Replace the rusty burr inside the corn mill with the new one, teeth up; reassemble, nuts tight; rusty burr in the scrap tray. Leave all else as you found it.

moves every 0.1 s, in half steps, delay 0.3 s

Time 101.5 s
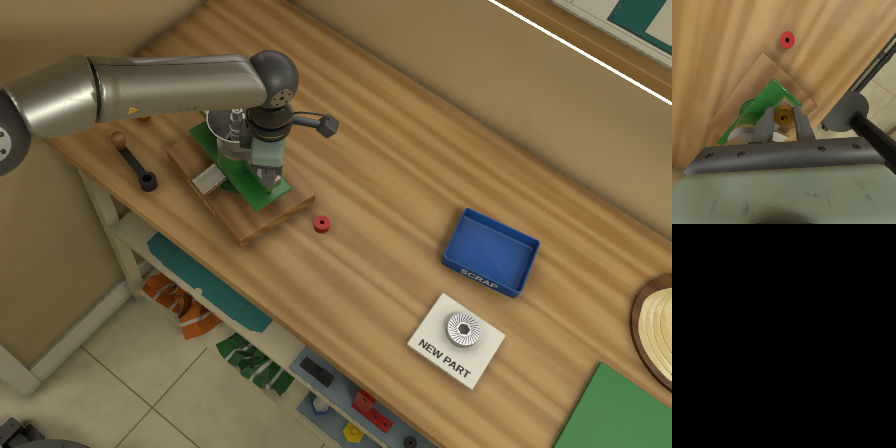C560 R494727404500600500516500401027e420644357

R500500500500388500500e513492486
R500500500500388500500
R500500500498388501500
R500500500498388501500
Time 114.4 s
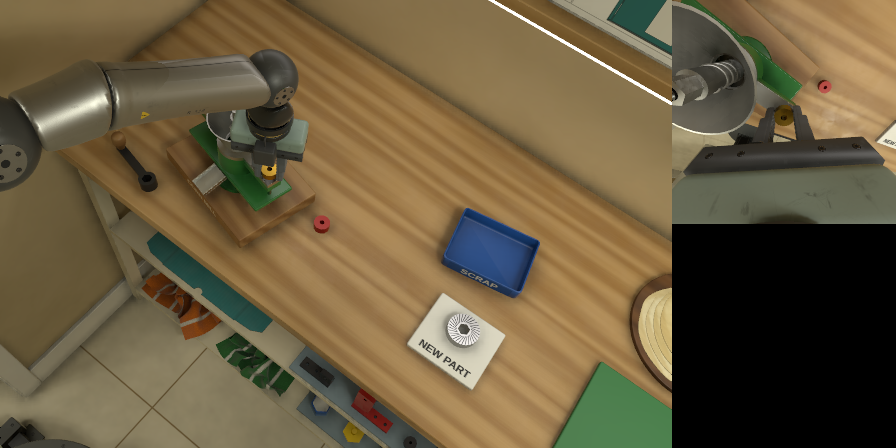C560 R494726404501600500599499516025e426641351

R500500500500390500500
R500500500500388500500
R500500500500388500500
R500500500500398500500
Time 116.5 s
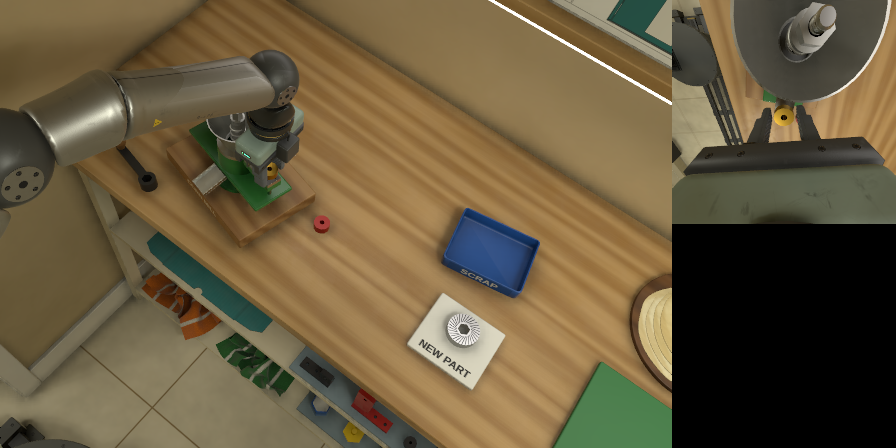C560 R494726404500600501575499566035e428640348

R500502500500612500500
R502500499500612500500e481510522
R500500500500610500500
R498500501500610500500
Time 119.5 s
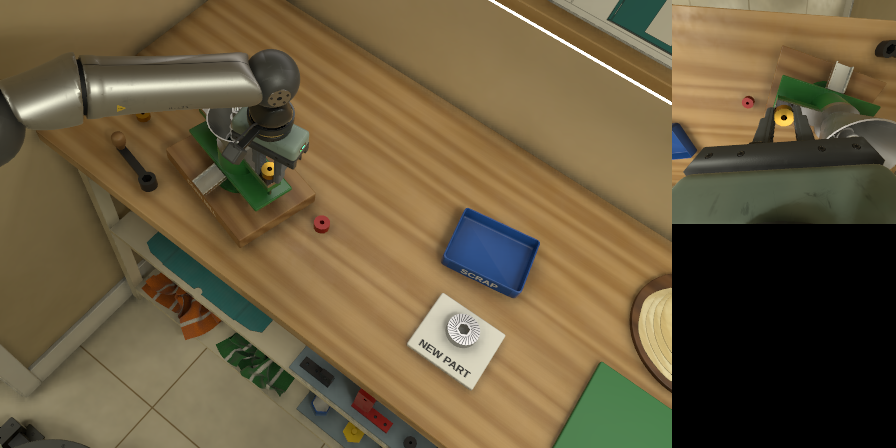C560 R494726404500600500402500519025e414653366

R500498500500388500500e509486487
R500498500500390500500
R500498500500390500500
R500498500500388500500
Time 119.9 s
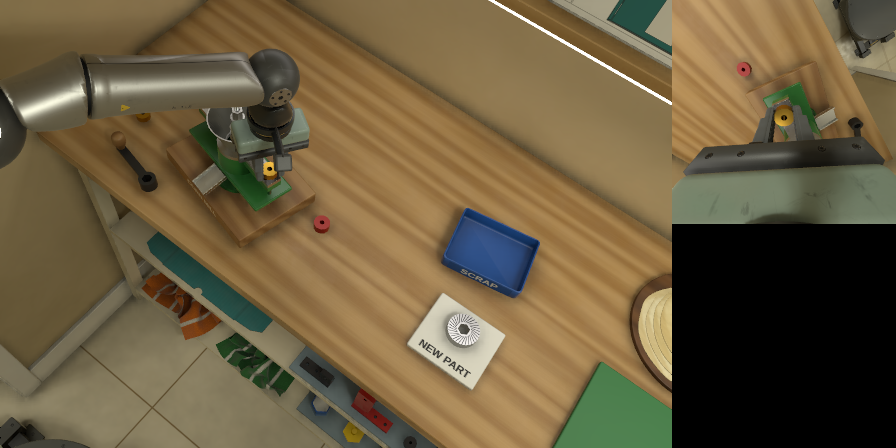C560 R494726404500600500415500447025e416649362

R500498500500388500500
R500496500500390500500e511488487
R500496500500390500500
R500496500500390500500
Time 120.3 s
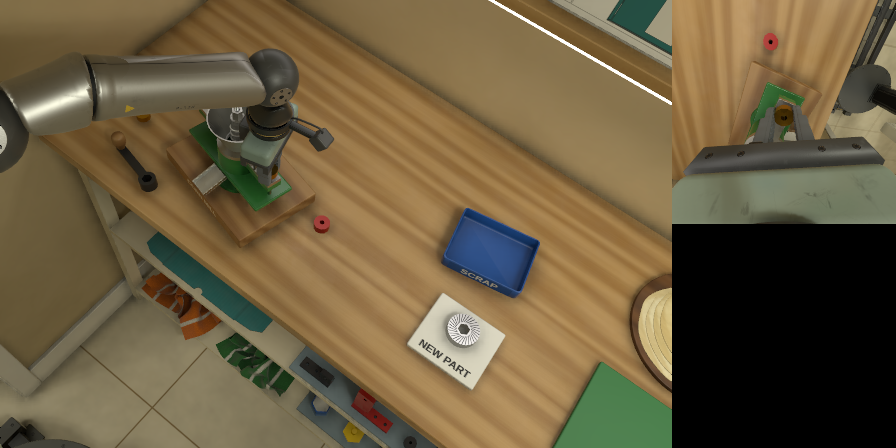C560 R494726404500600500494500400025e419645358

R500496500500388500500
R500496500500388500500
R500496500500390500500e515490486
R500496500500390500500
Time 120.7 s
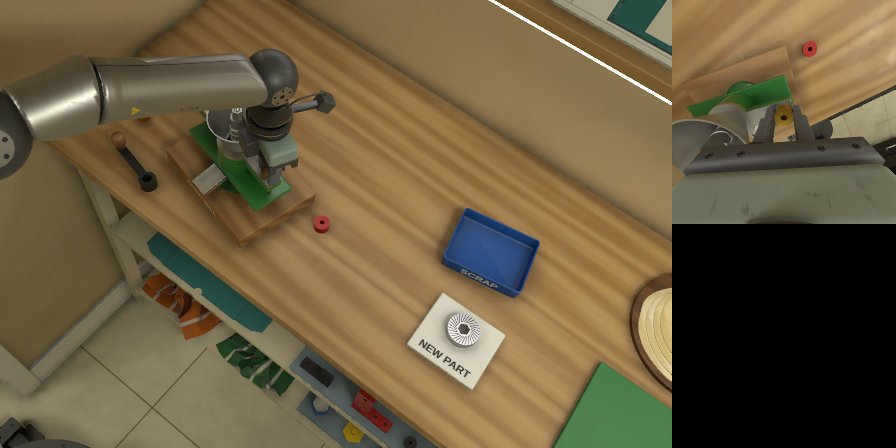C560 R494726404500600500562500422025e422643355

R500496500500388500500
R500496500500388500500
R500496500500390500500
R500496500500390500500e515496486
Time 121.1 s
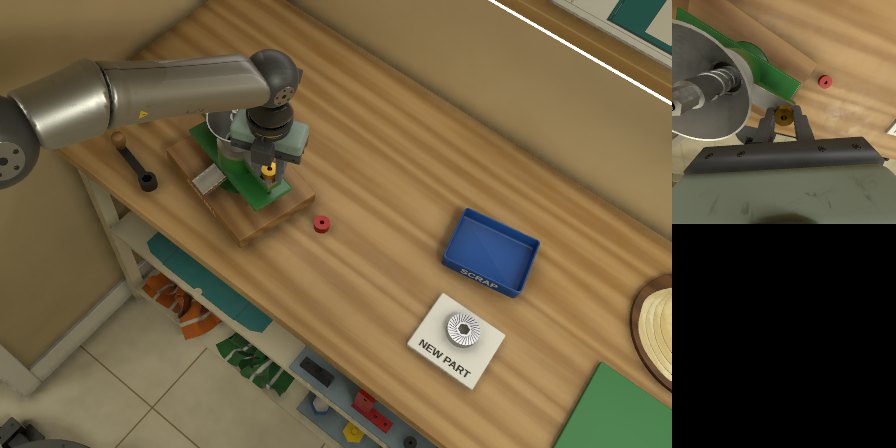C560 R494726404500600500600500495025e425641351

R500496500500390500500
R500494500500388500500
R500494500500390500500
R498494501500398500500
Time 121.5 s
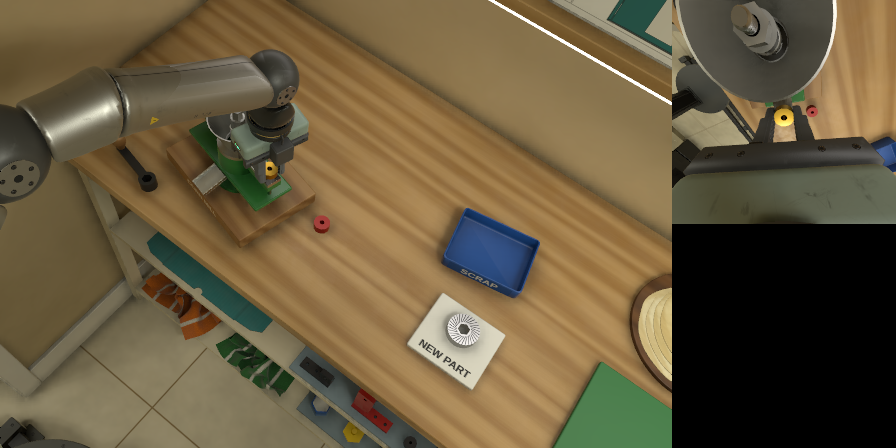C560 R494726404500600500570500571025e429639347

R498498501500436500500
R500502500500478500500
hold
hold
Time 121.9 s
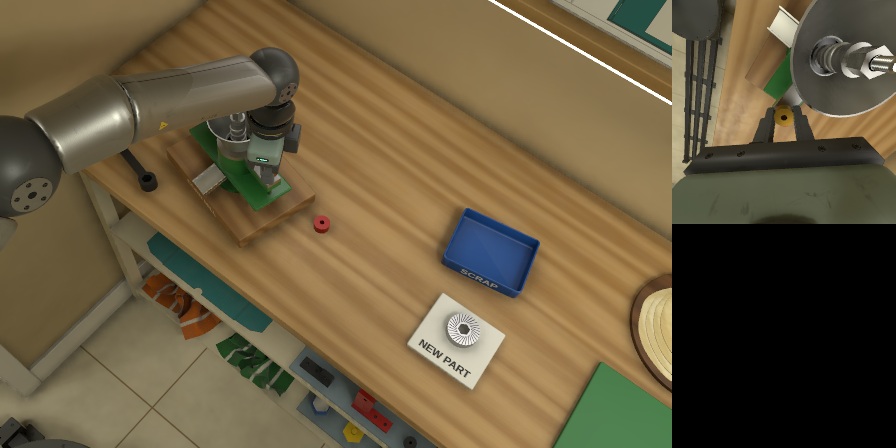C560 R494725404500600500500500600025e432639343

R500484500
R499468498500502500500
R499464488500512500500
R501474475500528500500
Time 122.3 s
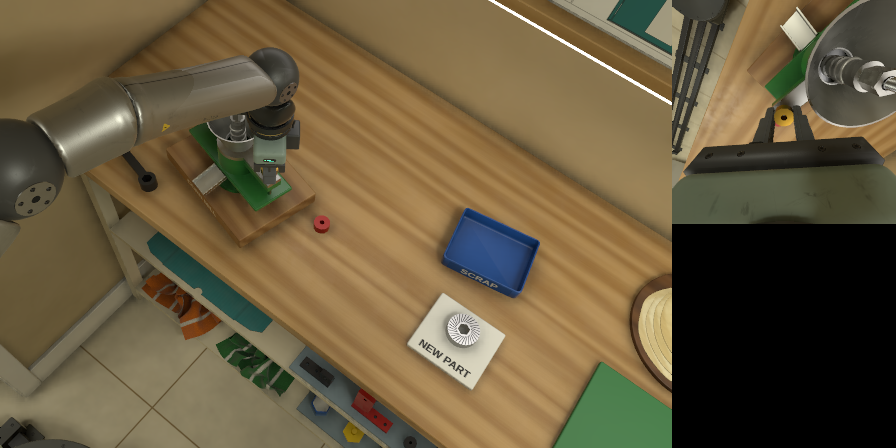C560 R494725404500600500496500600025e432638343

R502492454500554500500
R501514435500576500500e480468487
R502536425498586501500e481474491
R502552427498584501500e488486493
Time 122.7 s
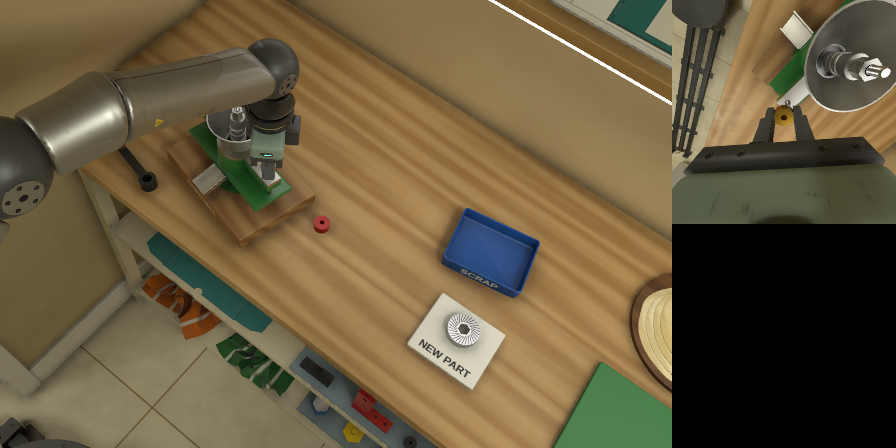C560 R494719398501600501519499598025e430633340

R501574444500564500500e501504502
R500590463500542500500e511520511
R501598481500524500500e521534521
R502598491500512500500
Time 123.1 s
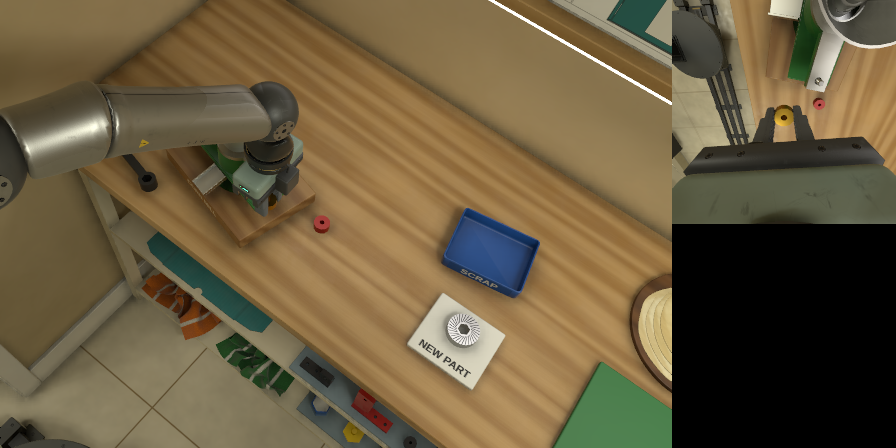C560 R495731383500600500571500571025e428630339

R499586498
R500570500
R500550500
R500532500
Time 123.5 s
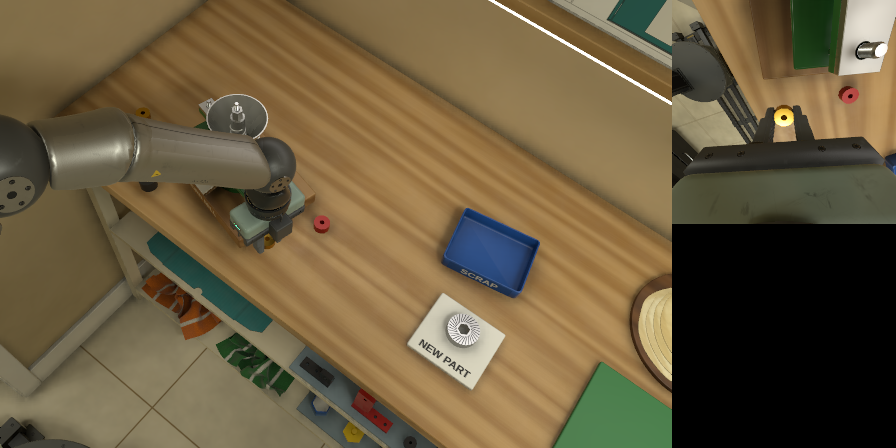C560 R495749380500600500579500561025e433638343

R500514500
R500504500500500500515
hold
hold
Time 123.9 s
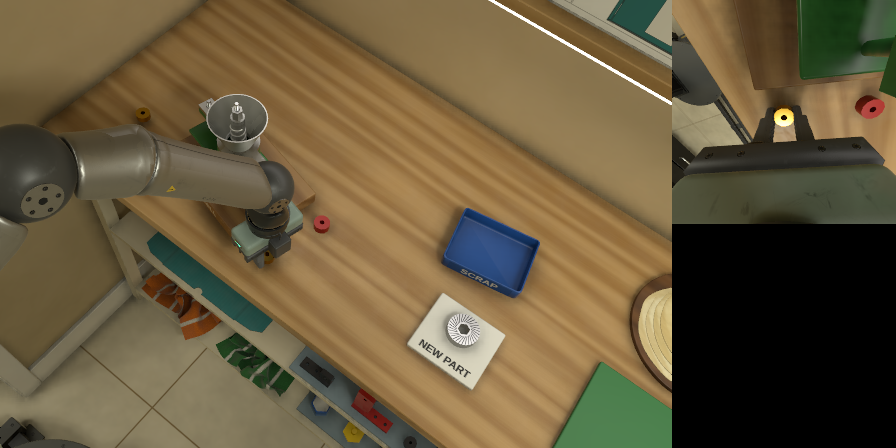C560 R495759380500600500579500562025e435643344

hold
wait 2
R500476500
R500450500
R499426502
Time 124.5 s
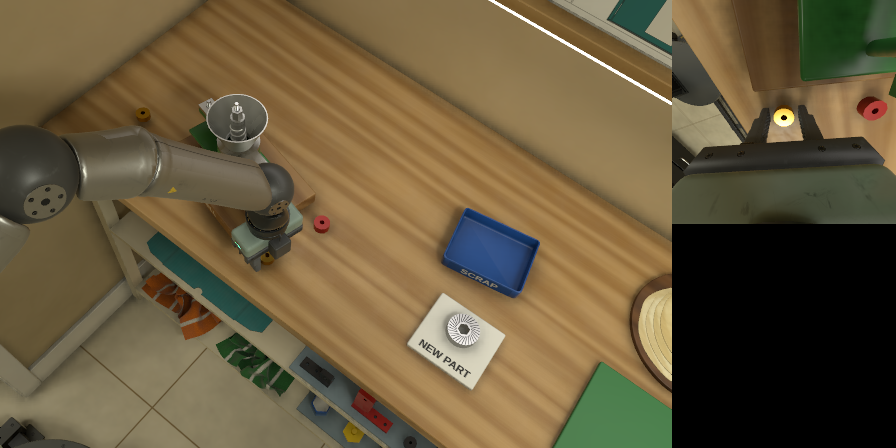C560 R495759380500600500579500561040e435643344

R498414507502500501500
R498408515503500503500
R497410526505500505504e480472487
R493416543508498508500
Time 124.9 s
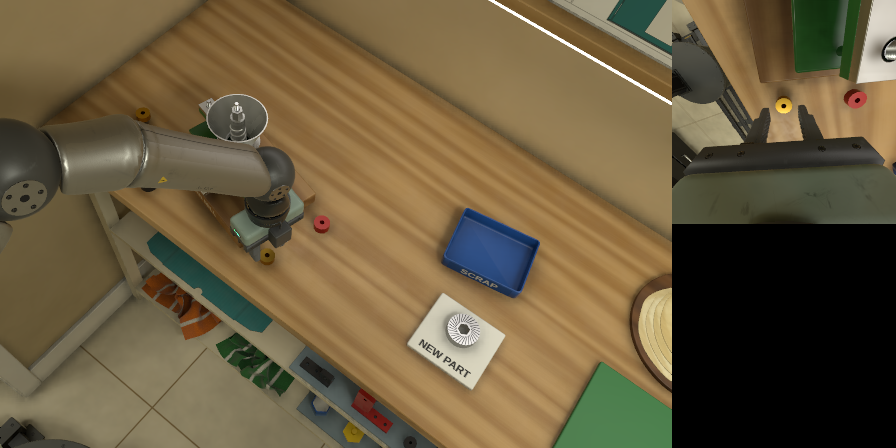C560 R495745381500600501579499562040e431635341

R489424557511498509503
R488436570513500511500
R485448581516500514500
R488462576516498514500
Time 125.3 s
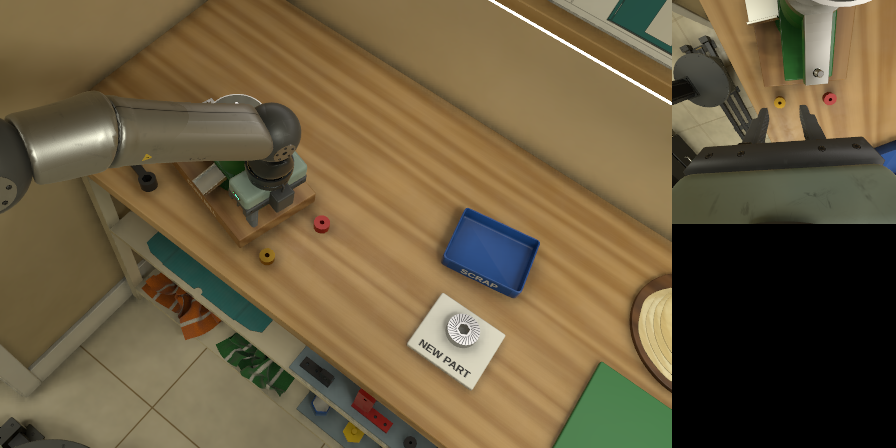C560 R493724392494599508578500562047e428631338

R491472563513498511503
R493492541510500506500
R496510522505500503500
R500514508502500501500
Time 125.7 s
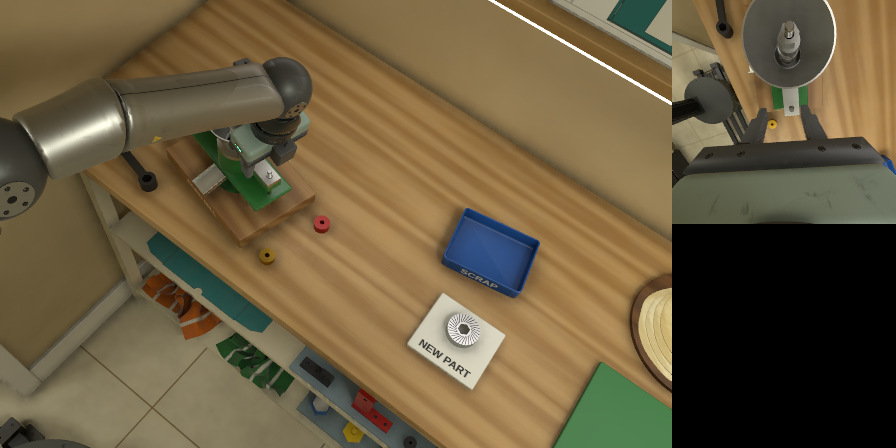C560 R491717406486597518578500563050e431635340

R501508504
hold
hold
R495520505
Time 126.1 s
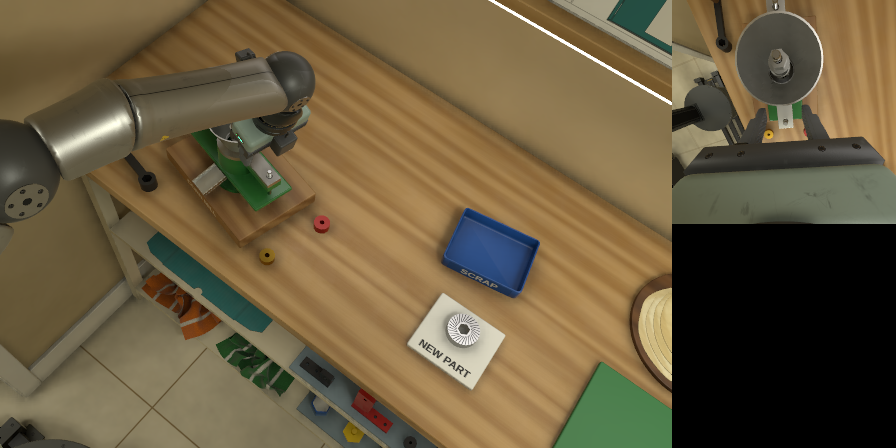C560 R490718409484597520578500563050e433637341

R492540508501500502500
R491554511
R493554510
R492544508
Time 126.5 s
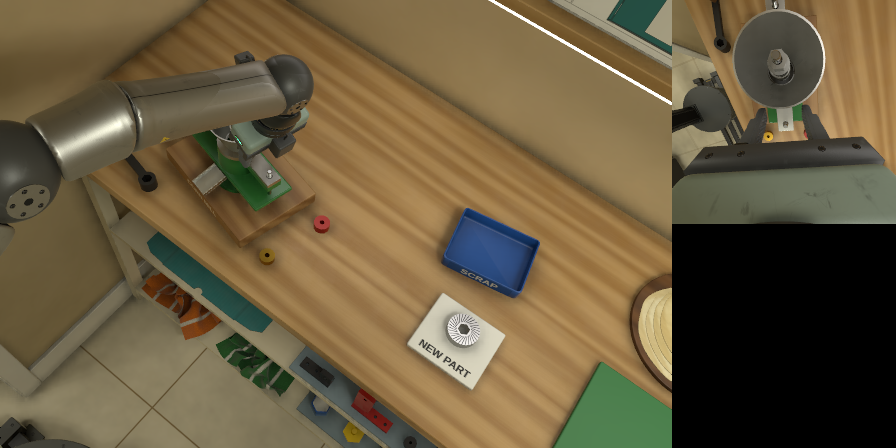C560 R489724410484597520578500563050e433638342

R493530506
R497514503
hold
hold
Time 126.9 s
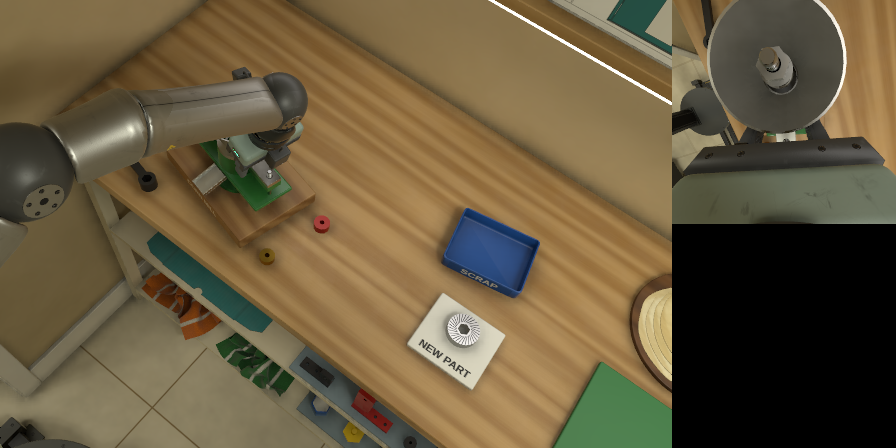C560 R488732412484597520578500563050e434642344

R500500500500500500460
R500500500500500500460
R502500499500500500460
hold
hold
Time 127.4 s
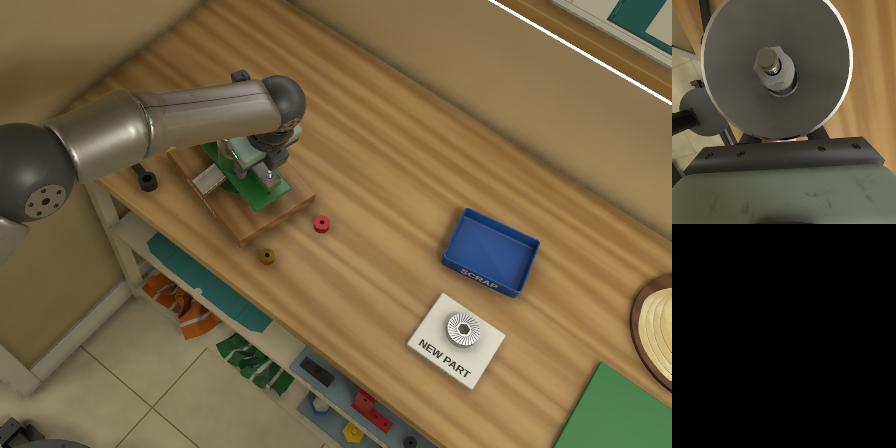C560 R487733412484597520578500563027e434642344

hold
R500488500
R500474500
R501454502
R500444500
R500430500e486478494
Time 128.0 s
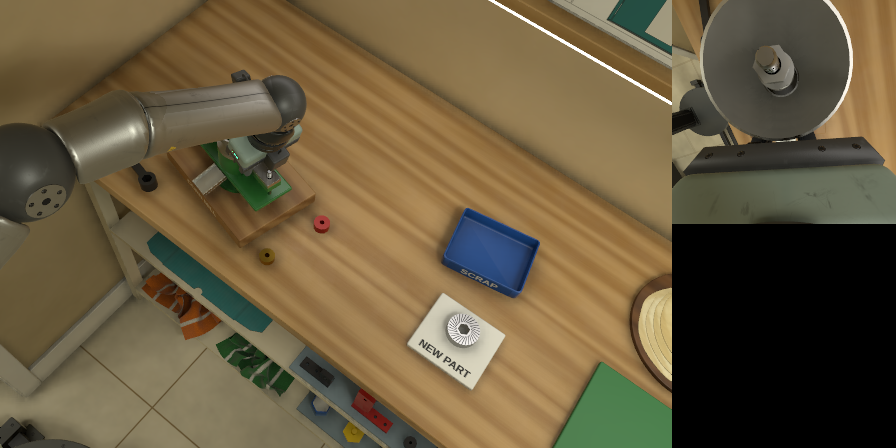C560 R488732412484597520578500563028e434641344

R500420500
R498418501
R500420500
R500422500
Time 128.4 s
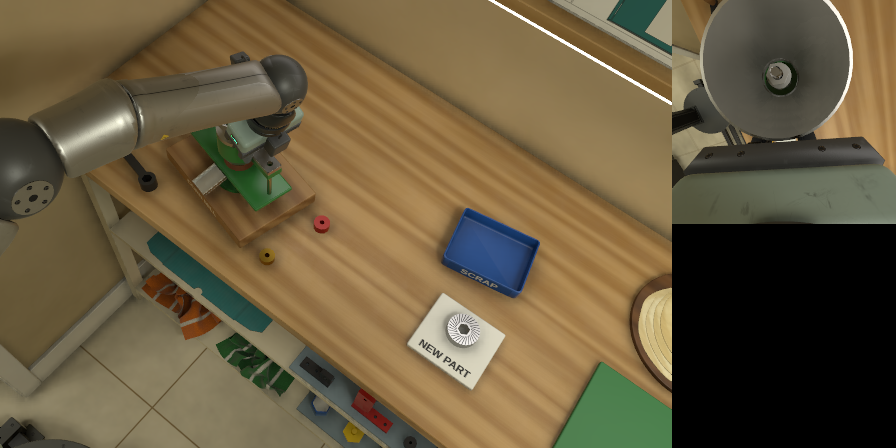C560 R488719412484597520578500563028e431637343

R500424500
R500436500
R500452500
R500472500
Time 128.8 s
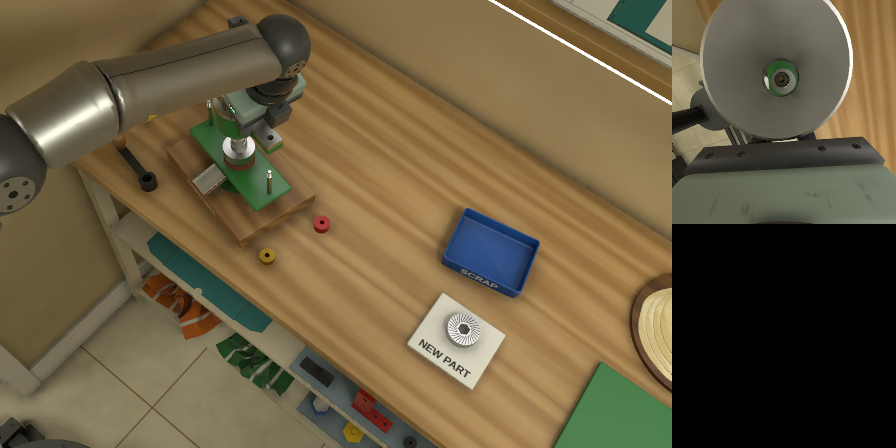C560 R488700412484597520578500563028e429633341

R498488501
hold
R500496500
R500496500
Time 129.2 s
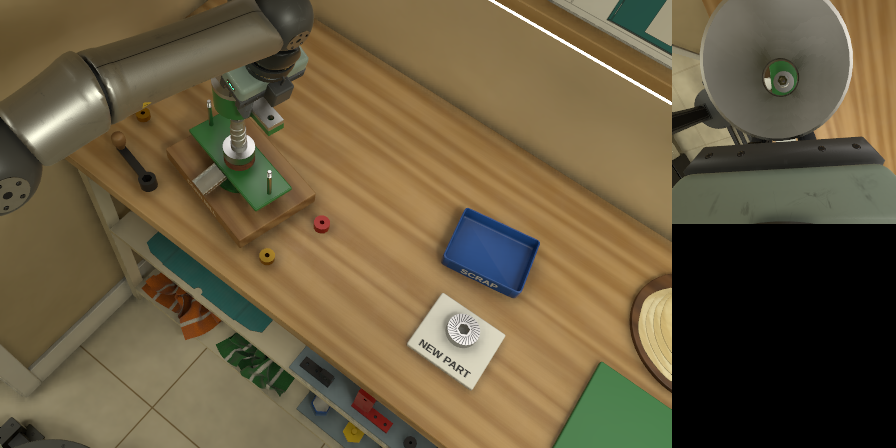C560 R488693412484597520578500563028e429633340

R500496500502500501500
hold
hold
R497472503502502501500
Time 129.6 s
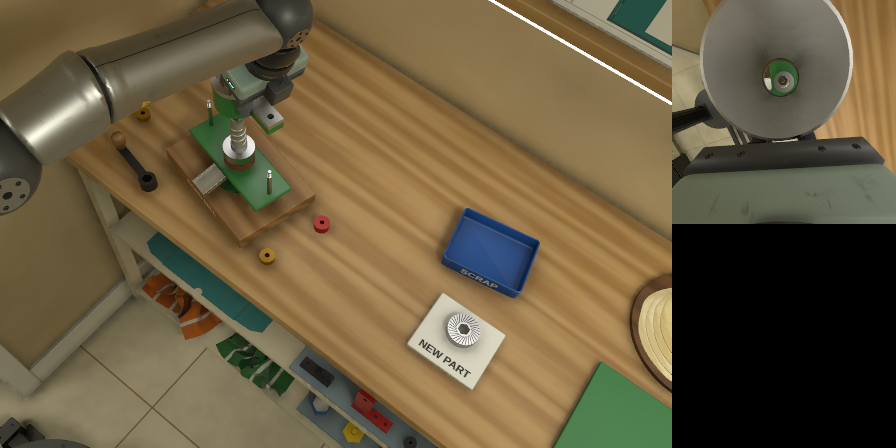C560 R488693412484597520578500563028e429633340

R490452507502508501500
R472462520501520502500
R458492535501534502500
R445528547500544500500
R435550551502550499500
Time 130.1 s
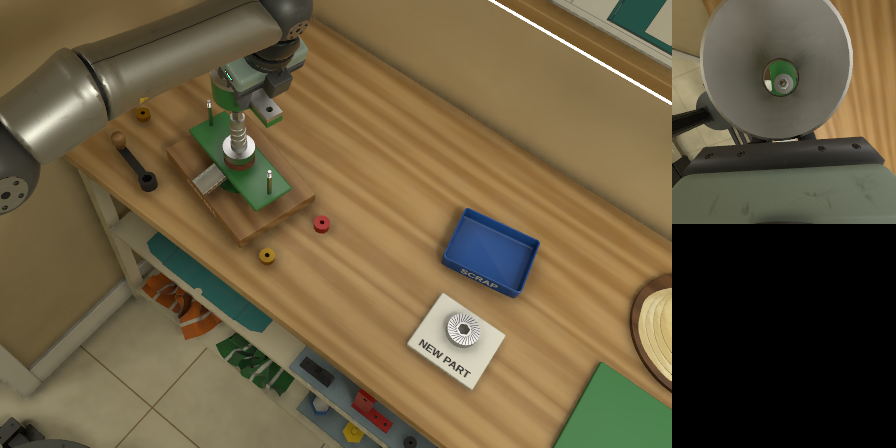C560 R486687413485596521581500559028e427631340

R432562554502554501500
R432564554502556501500e438492532
R432564552501554502500
R430564553501554502500
